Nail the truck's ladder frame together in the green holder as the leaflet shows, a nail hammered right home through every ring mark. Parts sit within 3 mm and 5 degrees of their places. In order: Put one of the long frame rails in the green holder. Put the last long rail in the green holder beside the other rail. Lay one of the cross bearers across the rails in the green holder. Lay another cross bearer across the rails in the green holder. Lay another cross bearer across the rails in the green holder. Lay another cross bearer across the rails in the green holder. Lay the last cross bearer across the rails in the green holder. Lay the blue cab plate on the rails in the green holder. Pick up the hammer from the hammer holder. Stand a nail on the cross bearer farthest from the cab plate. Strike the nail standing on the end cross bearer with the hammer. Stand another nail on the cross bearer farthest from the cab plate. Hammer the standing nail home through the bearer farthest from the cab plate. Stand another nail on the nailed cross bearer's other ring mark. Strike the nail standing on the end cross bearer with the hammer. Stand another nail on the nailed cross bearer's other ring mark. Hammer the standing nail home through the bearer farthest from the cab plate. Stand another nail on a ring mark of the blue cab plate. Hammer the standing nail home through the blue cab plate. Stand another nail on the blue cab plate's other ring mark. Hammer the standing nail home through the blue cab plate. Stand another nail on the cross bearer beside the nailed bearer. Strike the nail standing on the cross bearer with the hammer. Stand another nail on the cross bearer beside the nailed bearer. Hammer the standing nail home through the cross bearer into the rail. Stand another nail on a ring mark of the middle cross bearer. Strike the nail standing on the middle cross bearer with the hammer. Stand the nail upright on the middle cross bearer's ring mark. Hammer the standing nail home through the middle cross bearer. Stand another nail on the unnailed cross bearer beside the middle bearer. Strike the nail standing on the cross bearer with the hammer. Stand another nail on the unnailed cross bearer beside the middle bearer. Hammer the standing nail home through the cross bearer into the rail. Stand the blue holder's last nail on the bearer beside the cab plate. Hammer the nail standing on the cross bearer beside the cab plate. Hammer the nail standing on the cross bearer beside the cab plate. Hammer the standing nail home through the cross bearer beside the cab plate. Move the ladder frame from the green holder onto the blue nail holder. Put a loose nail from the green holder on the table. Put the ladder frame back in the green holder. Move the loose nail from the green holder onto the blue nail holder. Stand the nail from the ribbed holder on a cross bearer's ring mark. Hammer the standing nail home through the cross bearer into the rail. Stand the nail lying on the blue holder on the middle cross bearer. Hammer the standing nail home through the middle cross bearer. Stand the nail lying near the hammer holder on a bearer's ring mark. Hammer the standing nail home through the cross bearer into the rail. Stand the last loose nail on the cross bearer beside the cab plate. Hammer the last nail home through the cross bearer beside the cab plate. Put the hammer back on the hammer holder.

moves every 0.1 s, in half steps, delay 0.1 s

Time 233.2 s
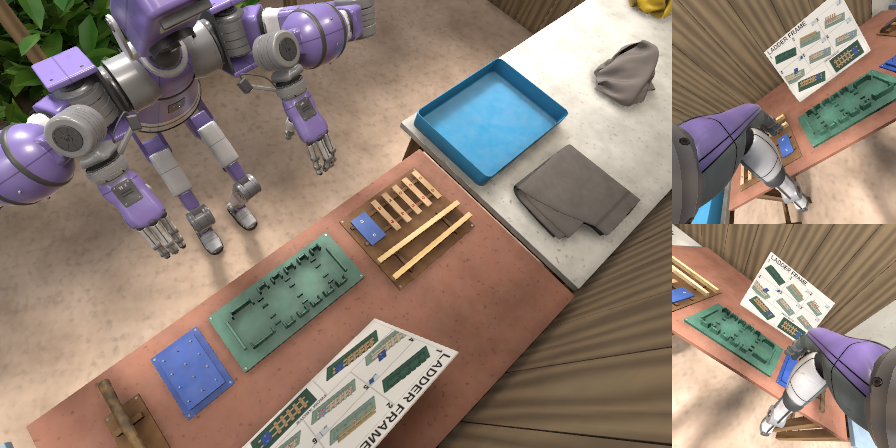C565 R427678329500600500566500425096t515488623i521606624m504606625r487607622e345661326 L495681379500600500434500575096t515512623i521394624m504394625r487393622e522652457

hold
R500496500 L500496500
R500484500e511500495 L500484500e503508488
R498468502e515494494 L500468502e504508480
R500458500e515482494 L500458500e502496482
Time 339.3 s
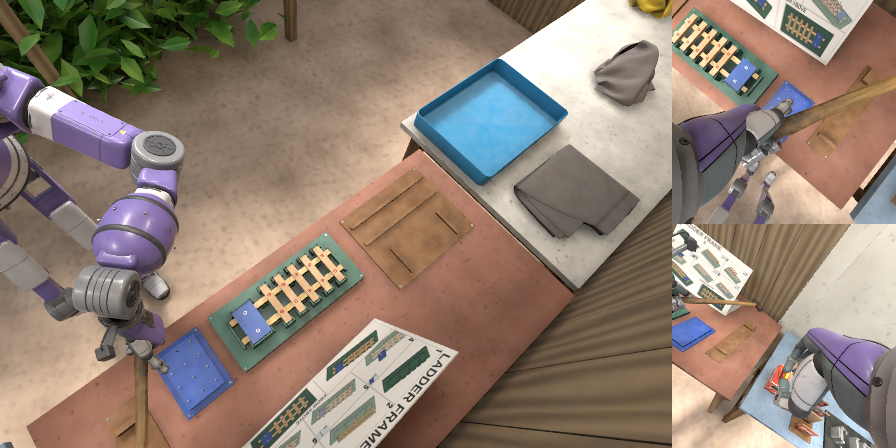C565 R342647239500600500570500429003t518533606i518560607m506543574r490540567e268641233 L418693272437568464430429488000t564404579i522462564m505457554r488460555e425663359

L550446562489536491500
L546452559489532493500
L537462546490526495500r500499498
L525472531492518495500
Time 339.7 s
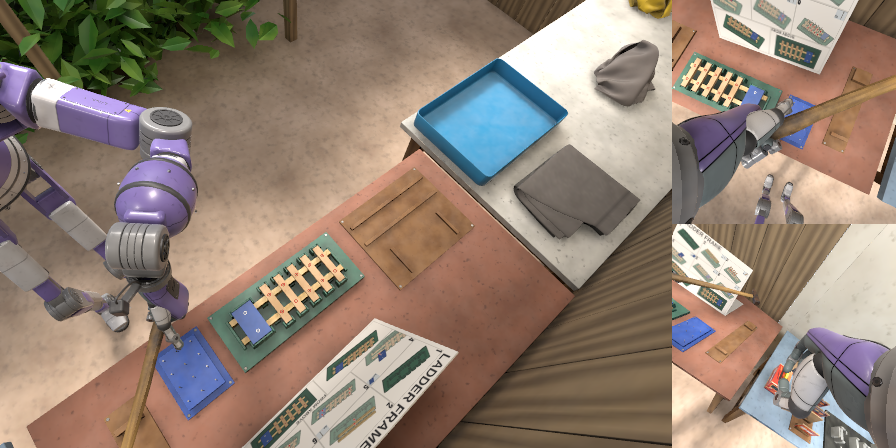C565 R342647240500600500570500429003t518533606i518560607m506543574r490540567e268641233 L428683285433570476427433509000t564404579i522462564m505457554r488460555e428658369

L512486515
L504494504r500499498
L500498500494502499500
hold
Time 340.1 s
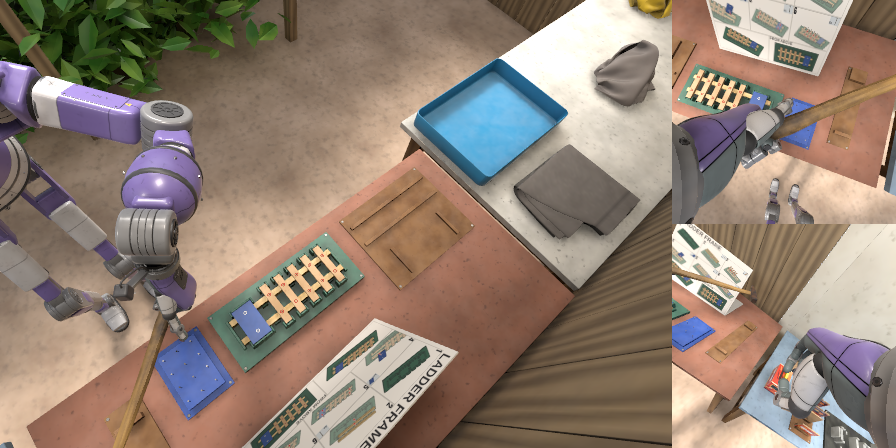C565 R342647239500600500570500429003t518533606i518560607m506543574r490540567e268641233 L429681287433571478426434513000t564404579i522462564m505457554r488460554e428657370

Lr500499498
hold
B500502500
Lr500499498 B500504500
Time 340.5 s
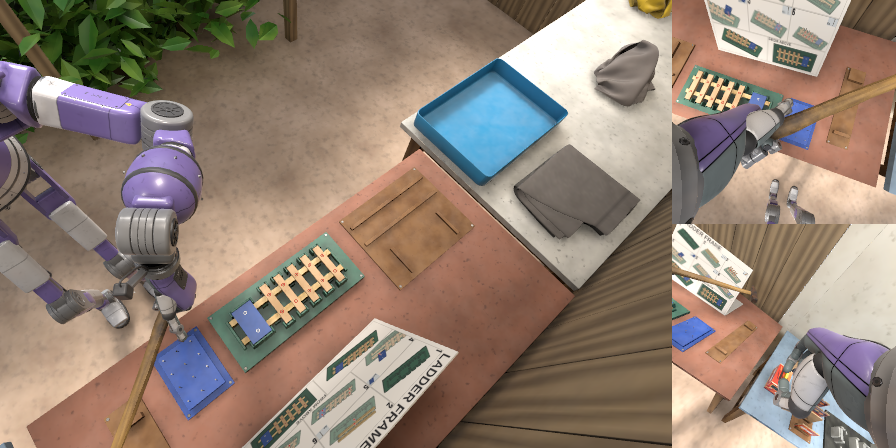C565 R342647239500600500570500429003t518533606i518560607m506543574r490540567e268641233 L429681287433571478426434513000t564404579i522462564m505457553r488460554e428657370

L502498502494500501500 B499507501
B499510501
Lr500499498 B498513501
B498515501
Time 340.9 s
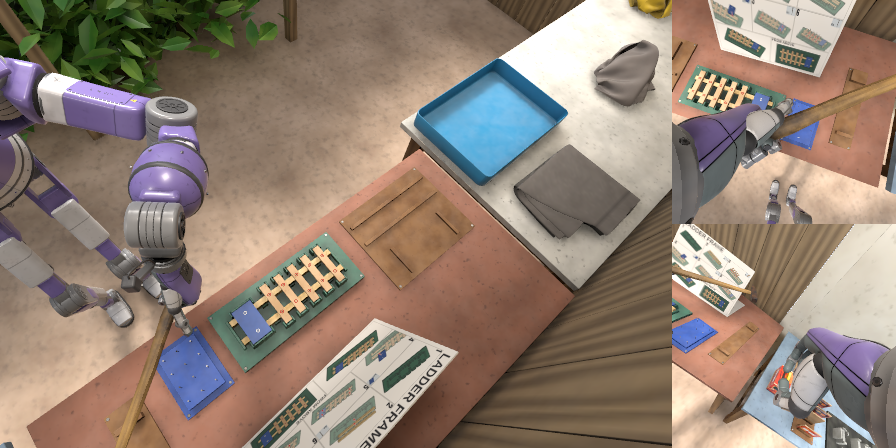C565 R345647243500600500570500429003t518533606i518560607m506543574r490540567e271641236 L432681290433570478426434513000t564404579i522462564m505457553r488460553e431657374

B498518502
B498521502
L502500500r500499498 B498523502
B497525503
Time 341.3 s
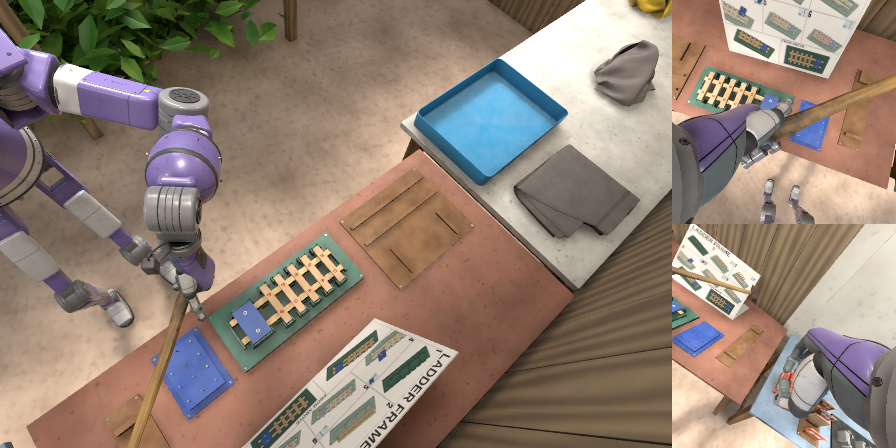C565 R351647250500600500571500429003t518533606i518560607m506543574r490540567e277641243 L438681298433570477426434513000t564404579i522462564m505457553r488460553e436657382

B497528503
B496530503
B496531503
B496533503
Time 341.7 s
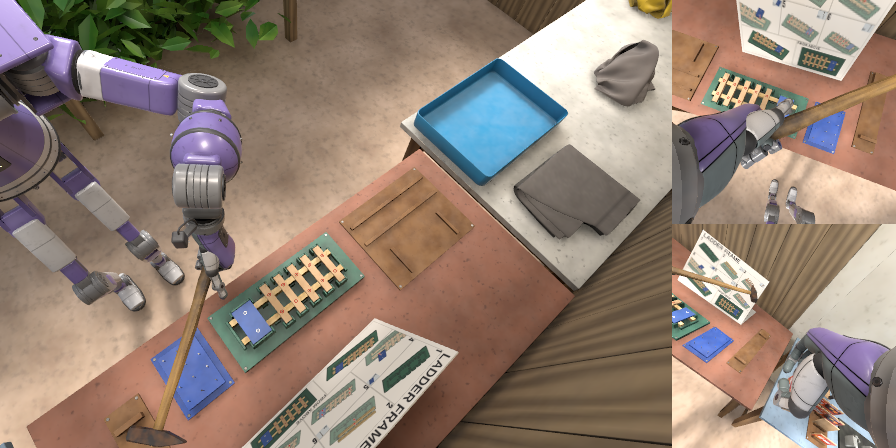C565 R360647260500600500571500430003t518533606i518560607m506543574r490540567e286641252 L446681309433570477426434512000t564404579i522462564m505457553r488460553e444657393

B496535503
B496536504
B496537504
B496538504
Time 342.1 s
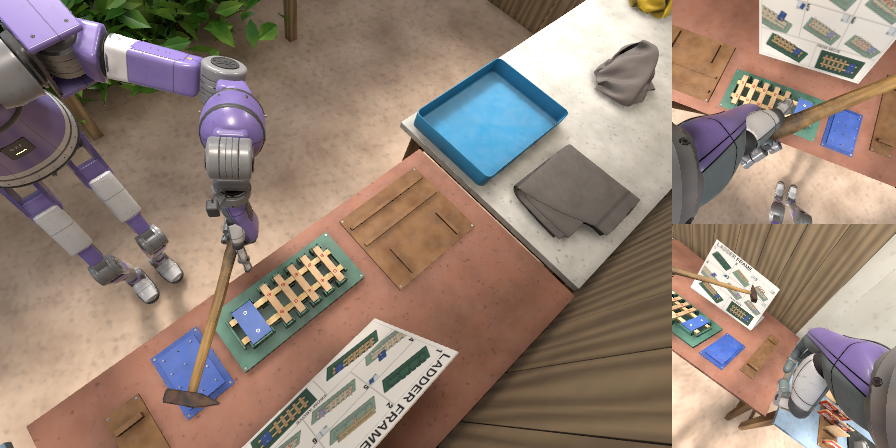C565 R371647273500600500572500431003t518533606i518560607m506543574r490540567e297641264 L457681323433570476426434511000t564404579i522462564m505457553r488460553e453657406

B496539504
B496540504
B496539503
B495539504
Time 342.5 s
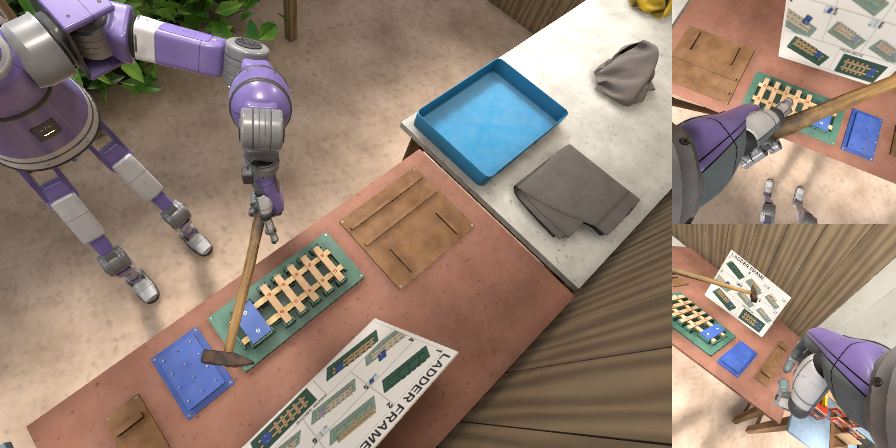C565 R383647287500600500573500431003t518533606i518560607m506543574r490540567e309641277 L468681338433570475426434511000t564404579i522462564m505457553r488460553e464657421

B495540504
B495540504
Lr500499498 B496539504
B496539504
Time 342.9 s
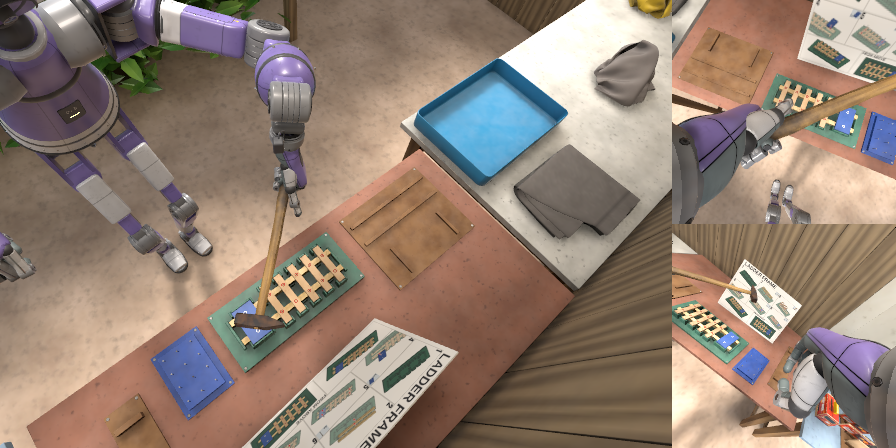C565 R395647302500600500574500432003t518533606i518560607m506543574r490540567e321641291 L479681353434570474426434510000t564404579i522462564m505457553r488460553e474657437

B496537503
B496537503
B496535504
B496534504
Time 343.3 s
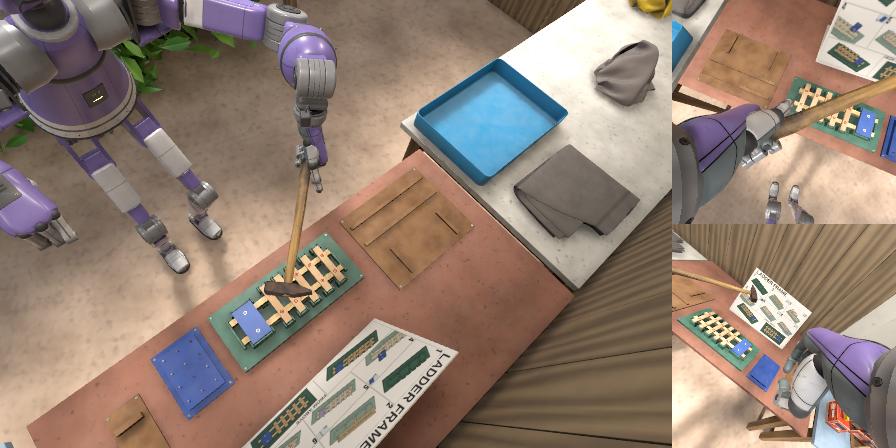C565 R406647315500600500574500433003t518533606i518560607m506543574r490540567e332641303 L489681368434570473426434509000t564404579i522462564m505457553r488460553e483657451

B496531503
B497529502
B497528503
B497526503
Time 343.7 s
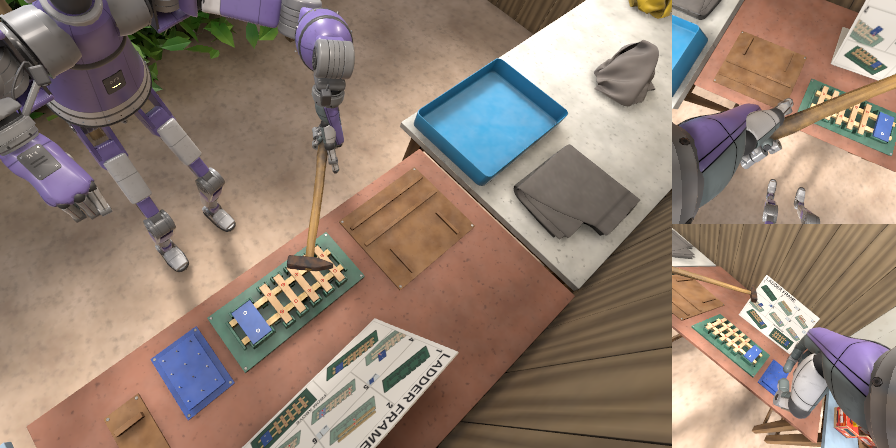C565 R414647326500600500575500434003t518533606i518560607m506543574r490540567e340641314 L497681379434570473426434508000t564404579i522462564m505457553r488460553e490657463

B497524502
B498521502
B498519502
B498516502
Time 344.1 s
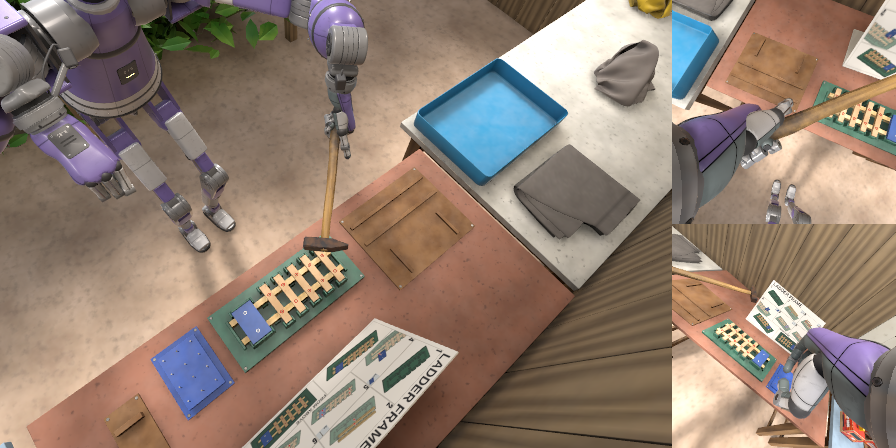C565 R420647334500600500575500434003t518533606i518560607m506543574r490540567e346641321 L503681388435570472426434508000t564404579i522462564m505457553r488460553e496657471

B498513501
B499511501
B499508501
B500505500
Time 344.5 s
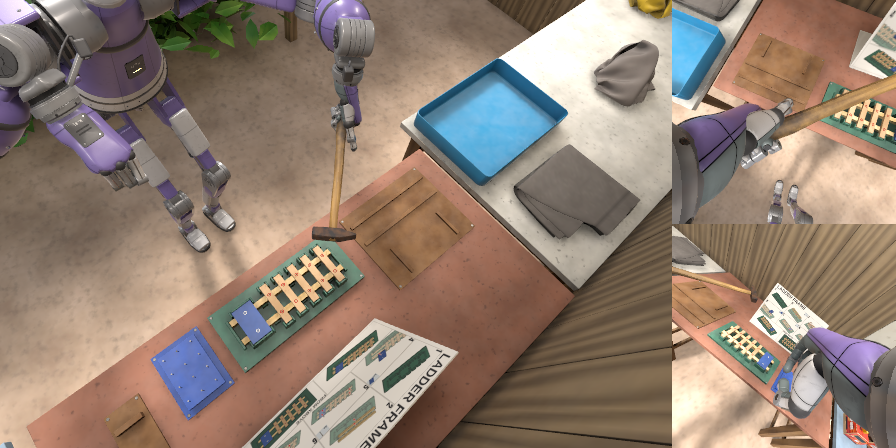C565 R423647338500600500576500435003t518533606i518560607m506543574r490540567e350641325 L506681392435570472426434507000t564404579i522462564m505457553r488460553e498657476

hold
hold
hold
hold
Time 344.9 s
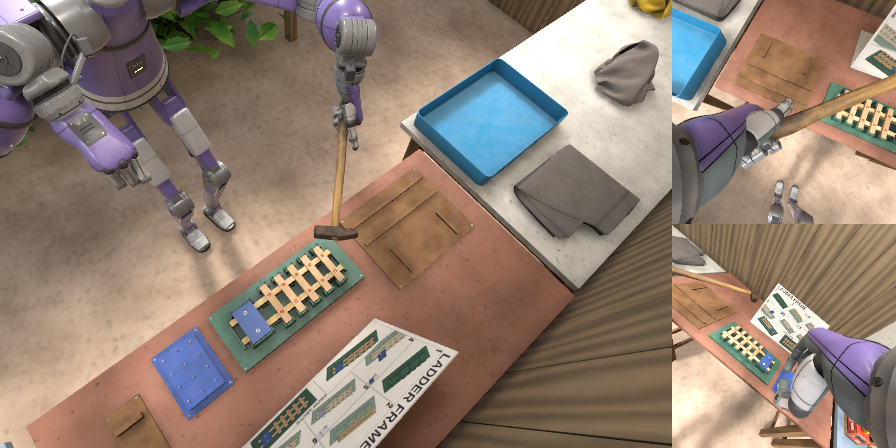C565 R424647338500600500575500434003t518533606i518560607m506543574r490540567e350641326 L506681392435570472425434507000t564404579i522462564m505457553r488460553e499657476

hold
L500500500
R500508500e504510498 L500508500e500514496
R500522498e506526497 L500522500e501536492
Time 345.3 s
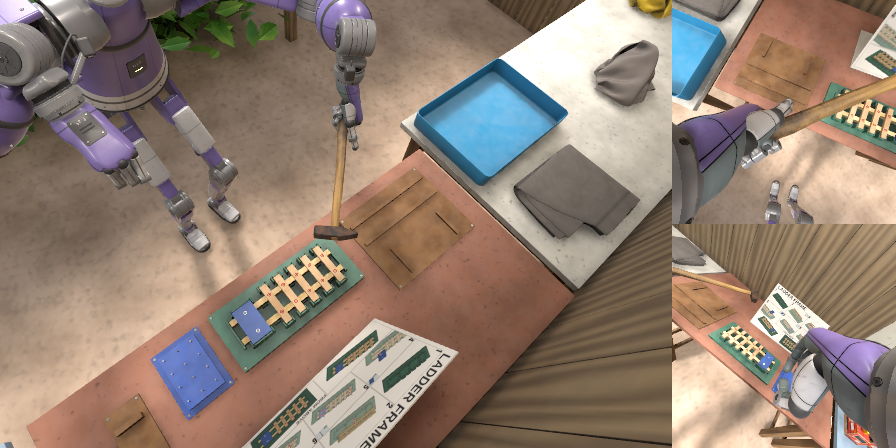C565 R424647338500600500575500434003t518533606i518560607m506543574r490540567e350642326 L506682392435570472426434508000t564404579i522462564m505457553r488460553e499658476

R502536498502500502500e511540495 L500534500e501554490
R500544500e507546495 L500542500496500502500e501560490
R500544500e503544494 L500542500r500499498e501556494
R498542500e502544496 L500542502496500500500e502552496
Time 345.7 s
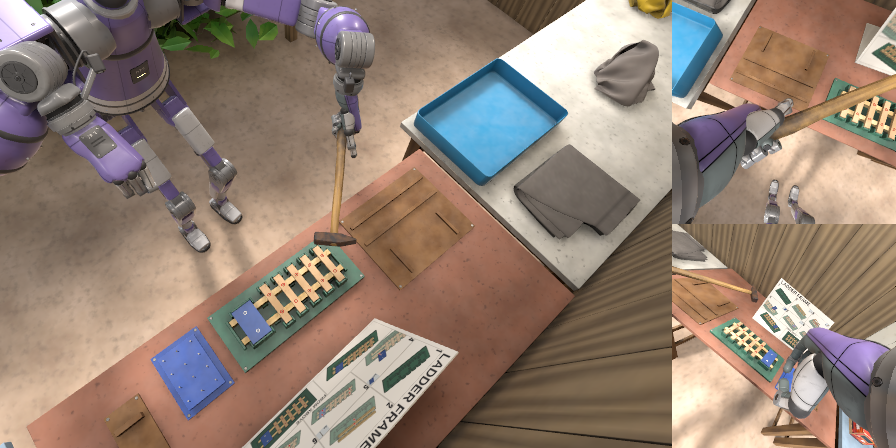C565 R424657338499600501576502434003t518533606i518560607m506543574r490540567e351651324 L506691392434570473426433507000t564404579i522462564m505457553r488460553e499671474

R500532500e507538495 L500532500e502544496
R500532502e506536497 L500530500e502542496
R500530500e504532496 L500528500e502538496
R500530500e502532496 L500530500e502538496
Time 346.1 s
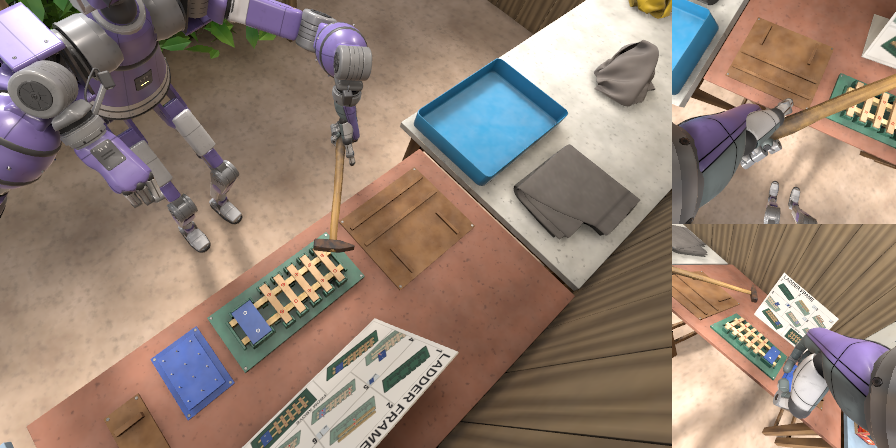C565 R424664338499600501576501434003t518533606i518560607m506543574r490540567e352659324 L506698393434570473426433507000t564404579i522462564m505457553r488460553e499680473

R500528500e504532496 L500526500e502538496
R498530500e504534496 L500530500e502540496
R498532502e502536496 L500532500e502540496
R500534502e502536496 L500532500e502540498
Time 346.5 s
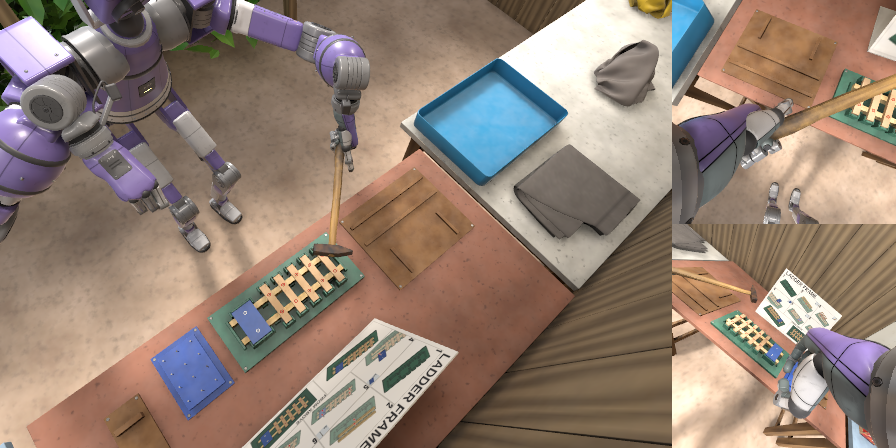C565 R424670338499600501575501434003t518533606i518560607m506543574r490540567e353666323 L506705392434570473426433507000t564404579i522462564m505457553r488460553e499689472

R500534500e502536496 L500530502e502540498
R500534500e502536496 L500532502e502542498
R500536500e502538496 L500534500e502544496
R500534500e504538496 L500534500e502544496
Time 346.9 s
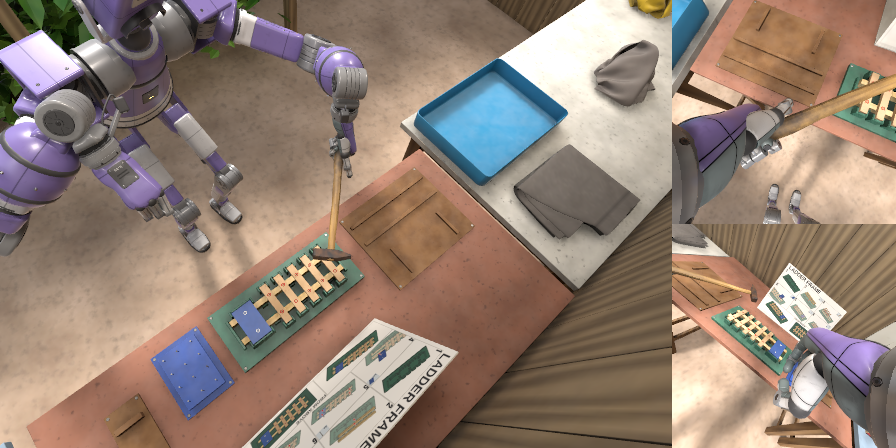C565 R424678338499600501575501434003t518533606i518560607m506543574r490540567e354674322 L506713393434570473426433507000t564404579i522462564m505457553r488460553e499698471

R500536500e502538496 L500532500e502544496
R500538502498500500500e502540496 L500536500r500499498e501548494
R498530502e507536495 L500530500e501544492
R498520502e511532495 L500520500494500497500e503540490
